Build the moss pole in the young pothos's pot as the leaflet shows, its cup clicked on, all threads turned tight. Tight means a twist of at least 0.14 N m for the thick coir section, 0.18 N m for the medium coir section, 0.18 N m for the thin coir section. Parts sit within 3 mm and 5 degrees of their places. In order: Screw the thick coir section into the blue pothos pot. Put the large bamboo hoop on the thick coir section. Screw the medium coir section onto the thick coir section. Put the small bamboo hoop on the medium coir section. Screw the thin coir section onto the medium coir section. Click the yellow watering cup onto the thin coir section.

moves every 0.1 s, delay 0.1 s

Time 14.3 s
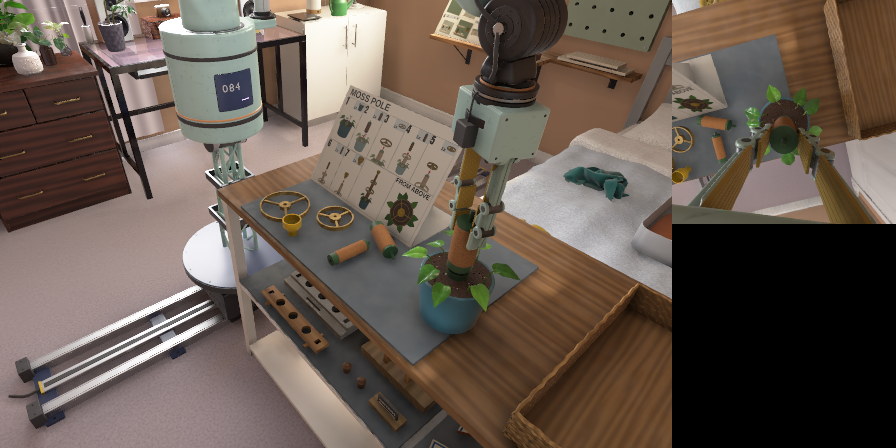C537 R564614405499600500514500401049e501473486

R501502501500542499500
R500502500500542500500
R500502500500541500500
R501502500500536500513
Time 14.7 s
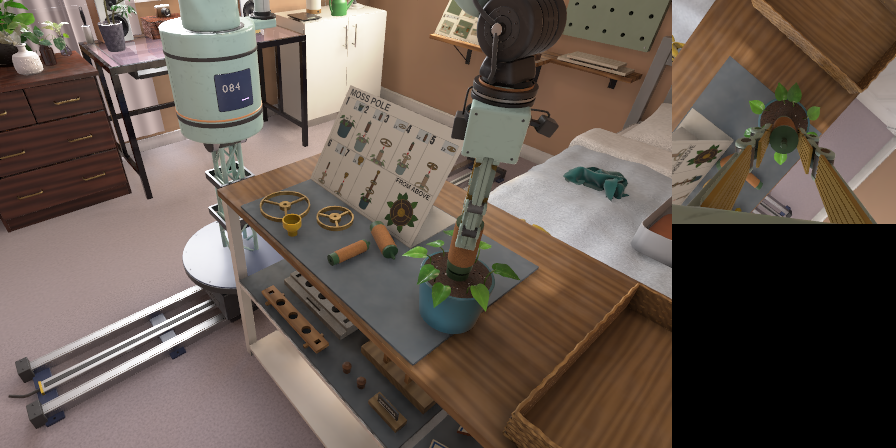C537 R564614405500600500454500411049e501473486

R501502500500521500500
R501502500500507500500
hold
hold
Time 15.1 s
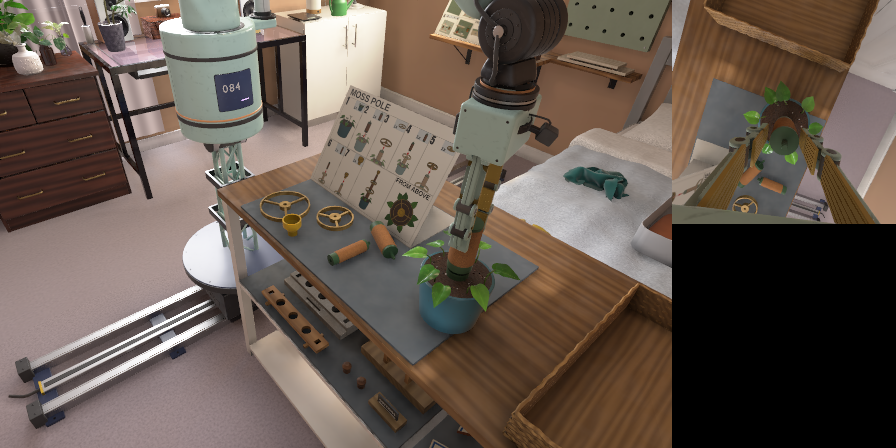C537 R564615405500600500438500421062e501474486

hold
R499500500500495500500
R499500500500480500500
R500500500500466500500
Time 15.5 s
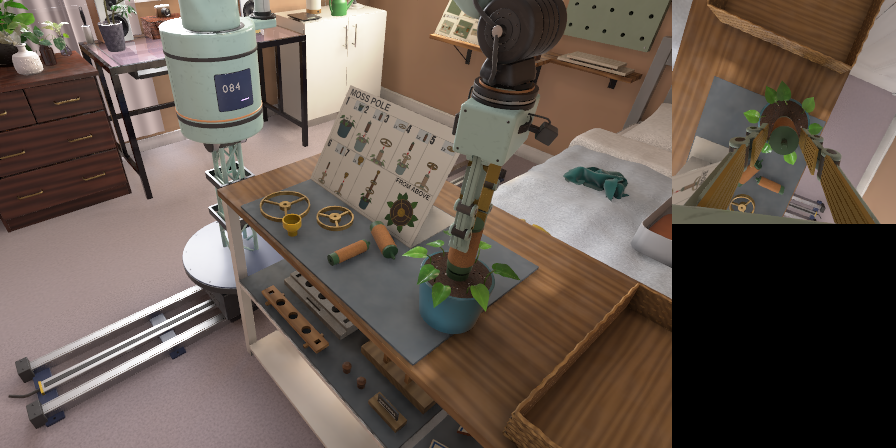C537 R564615405500600500449500414062e501473486

R501500500500459500500
R500500500500458500500
R500500500500458500500
R500500500500459500500
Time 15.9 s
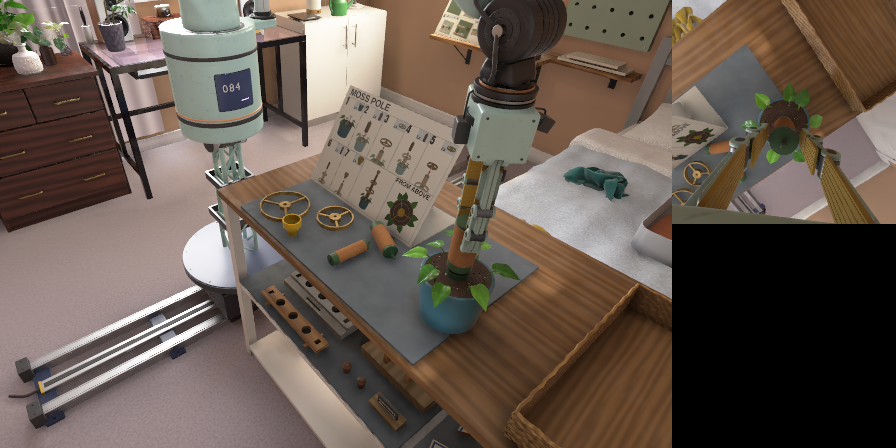C537 R564615405500600500508500400062e501473486

R500500500500459500500
R500500501500459500500
R500500500500459500500
R500500500500459500500
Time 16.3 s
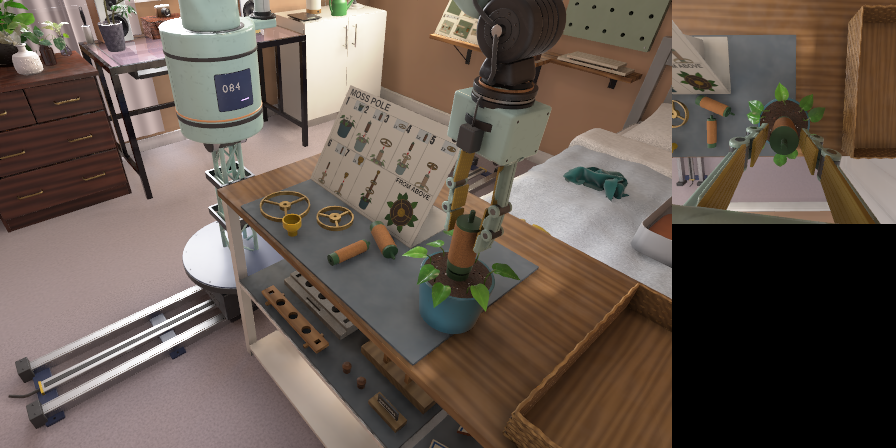C537 R564615405500600500564500423062e501473486

R500500500500459500500
R500500500500459500500
R500500500500459500500
R500500500500459500500
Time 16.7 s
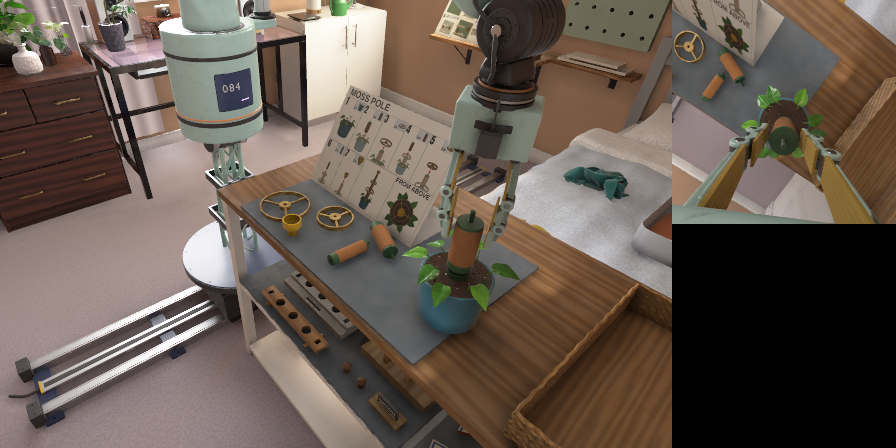C537 R564615405500600500597500474062e501473486

R500500500500459500500
R500500500500458500500
R500500500500459500500
R500500500500459500500
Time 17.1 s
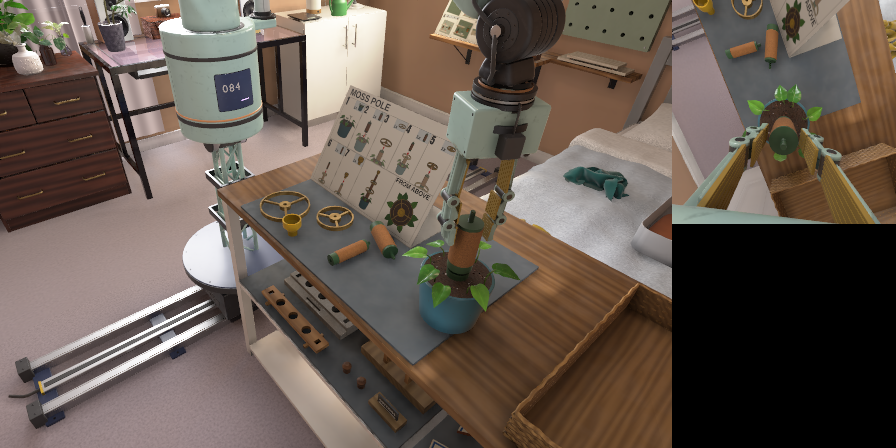C537 R564615405500600500594500535062e500473486

R500500500500459500500
R500500500500459500500
R500500500500459500500
R500500500500459500500
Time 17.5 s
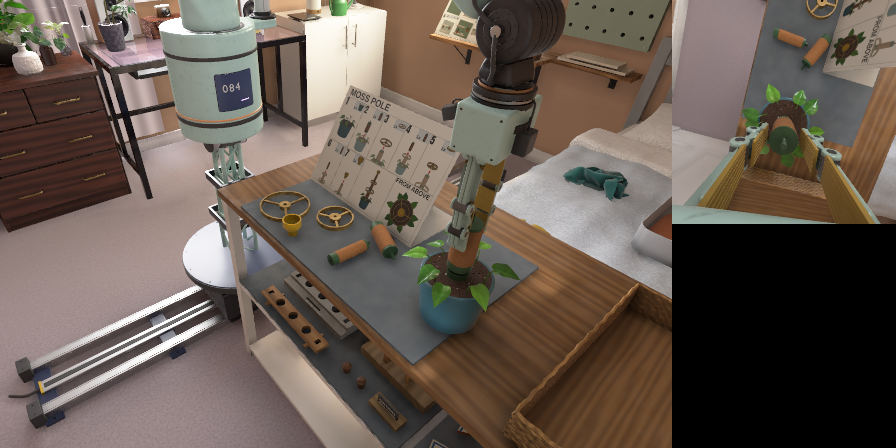C537 R564615405500600500557500582062e500473486

R500500500500459500500
R499500500500459500500
R499500500500459500500
R500500500500459500500
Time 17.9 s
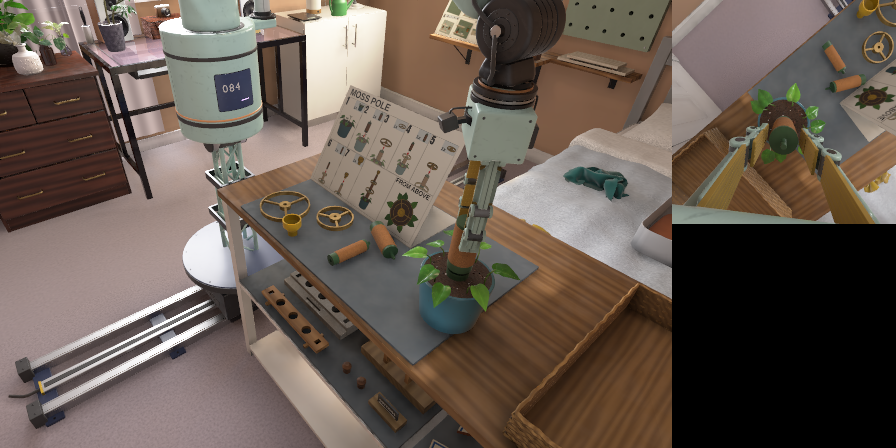C537 R564615405500600500498500600062e500473486

R500500500500459500500
R500500500500459500500
R500500500500459500500
R500500500500464500500
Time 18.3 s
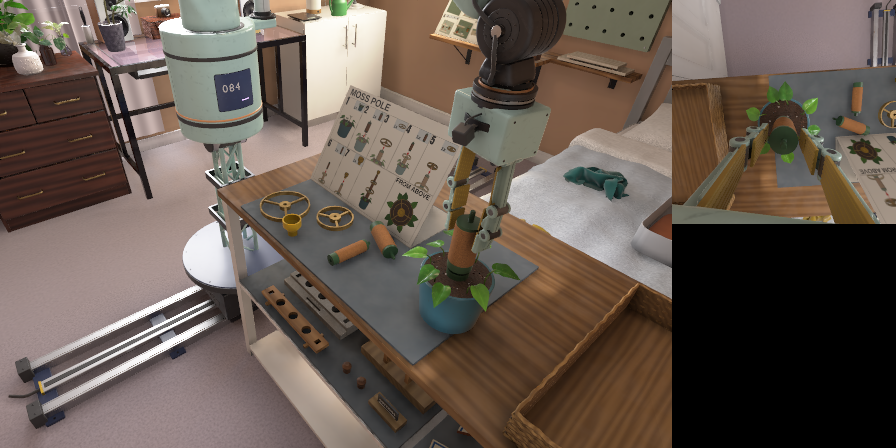C537 R564615405500600500441500581062e500473486

R500500500500479500500
hold
hold
hold
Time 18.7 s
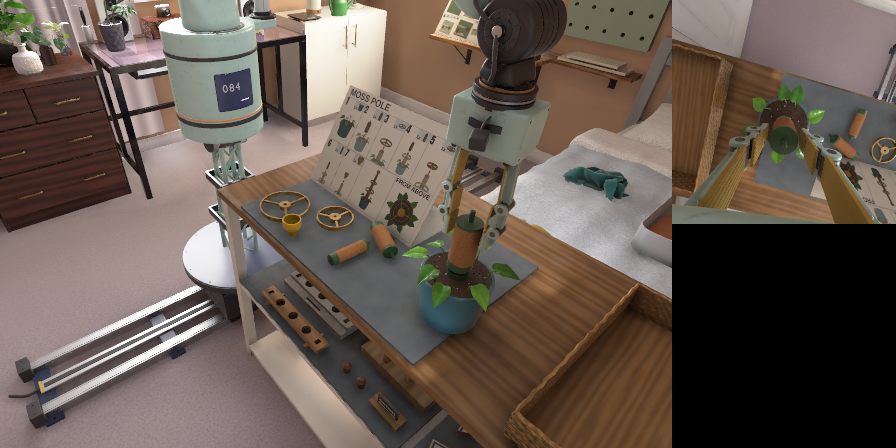C537 R564615405500600500427500568062e501473486

R500500500500500500481
hold
hold
hold
hold
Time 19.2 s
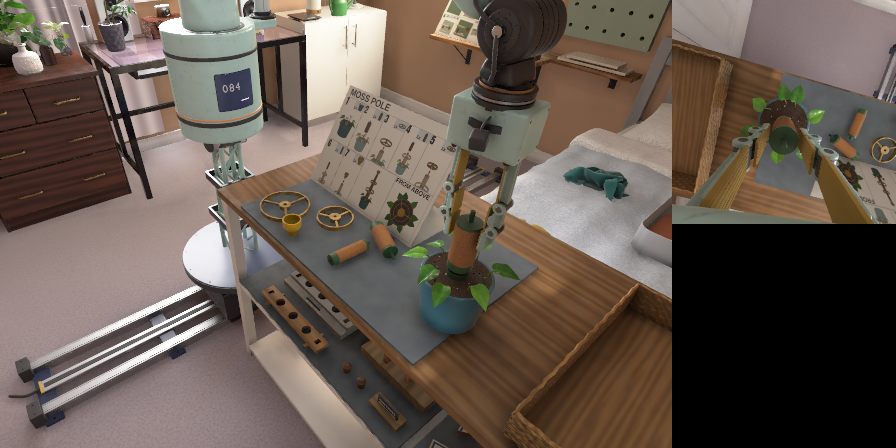C537 R564615405500600500427500568049e501473486

hold
R500500500500505500493
R500500500500521500504
R500500500500535500500
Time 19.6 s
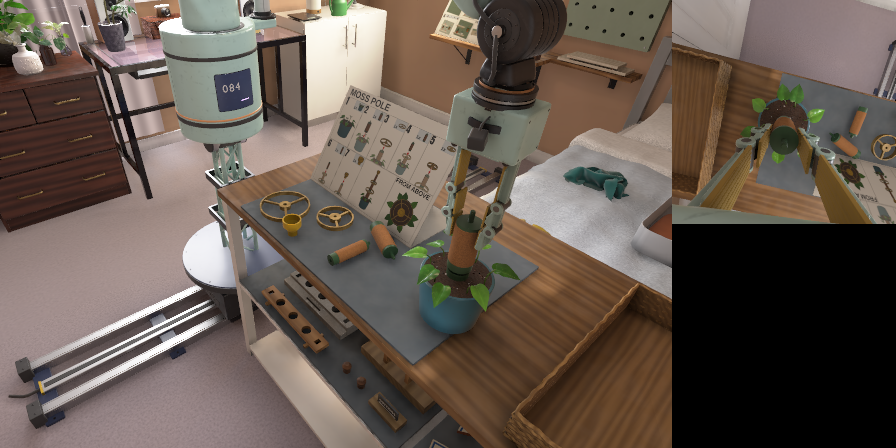C537 R564615405500600500437500577048e501473486

R500500500500540500500
R500500501500541500500
R499500501500541500500
R499500500500541500500
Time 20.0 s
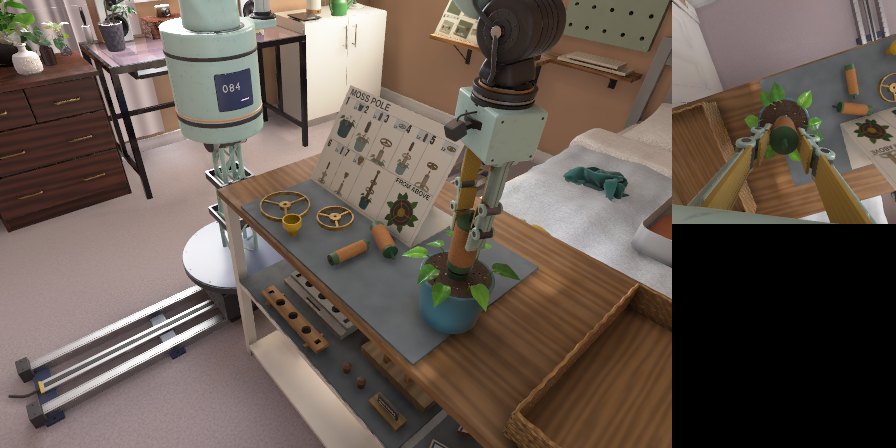C537 R564615405500600500492500600048e500473486

R500500500500542500500
R500500501500542501500
R500500501500541501500
R500500501500541500500
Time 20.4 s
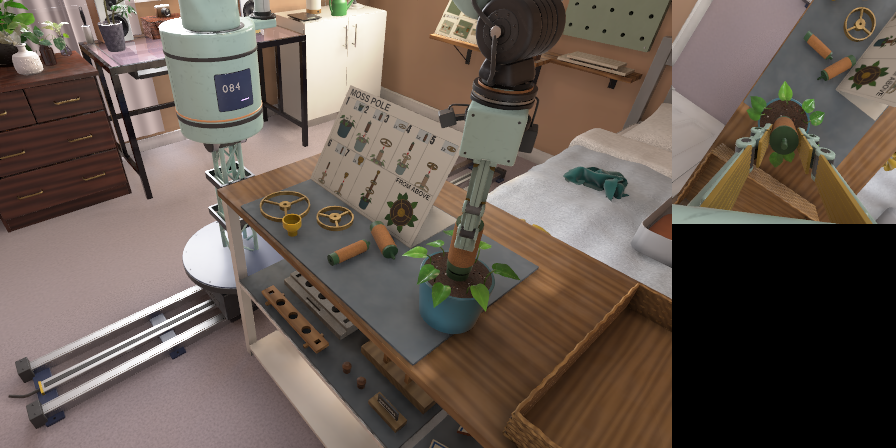C537 R564615405500600500551500586048e501473486

R499500501500541500500
R499500501500541500500
R500500501500541500500
R500500501500541500500
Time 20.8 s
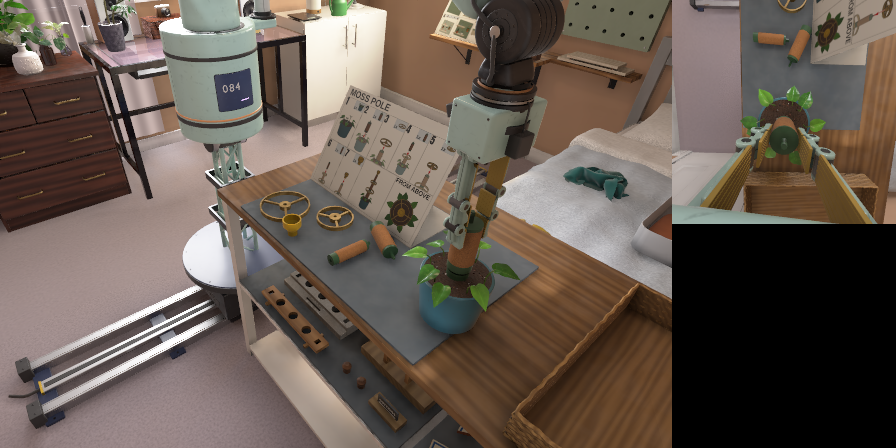C537 R564615405500600499592500540048e500473486

R500500501501541500500
R500500501501541500500
R500500501501541500500
R500500501500541500500
